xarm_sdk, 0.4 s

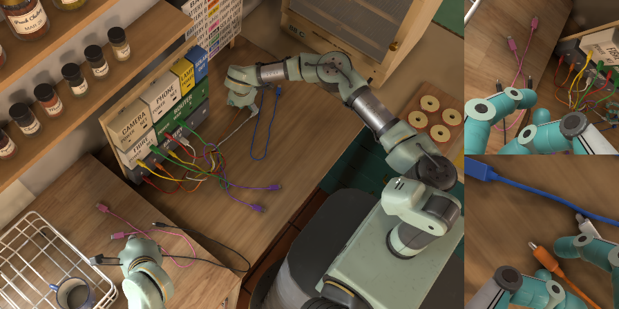R 642 -278 19, 10 -29 -95, -31 90 -31, 33, tips 0 28 102, 23 8 141, -17 11 145. L 486 338 298, 58 -27 -77, 70 -32 64, 20, tips 0 -27 100, 12 -7 146, -11 -7 146. Base. Camera 148 435 1333, 27 -36 -89, -77 -64 2
right.set_servo_cartesian([642.0, -278.4, 18.9, -162.2, -0.2, -161.2])
right.set_gripper_position(197)
right.move_thumb(0.0, 28.1, 102.2)
right.move_index(23.2, 8.0, 140.8)
right.move_middle(-17.3, 11.4, 145.4)
left.set_servo_cartesian([485.7, 338.5, 298.1, 140.0, 0.1, 65.6])
left.set_gripper_position(120)
left.move_thumb(0.0, -27.4, 99.6)
left.move_index(11.6, -6.9, 146.5)
left.move_middle(-11.4, -6.6, 146.3)
base.move(0.0, 0.0, 0.0)

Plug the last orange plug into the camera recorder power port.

right.set_servo_cartesian([640.3, -278.9, 16.4, -162.0, -0.1, -161.3])
right.set_gripper_position(174)
right.move_thumb(0.0, 28.0, 102.3)
right.move_index(13.8, 10.7, 144.4)
right.move_middle(-17.4, 11.9, 145.5)
left.set_servo_cartesian([485.5, 338.6, 298.1, 140.0, 0.1, 65.6])
left.set_gripper_position(123)
left.move_thumb(0.0, -28.4, 101.8)
left.move_index(12.5, -7.6, 145.9)
left.move_middle(-11.0, -6.6, 146.4)
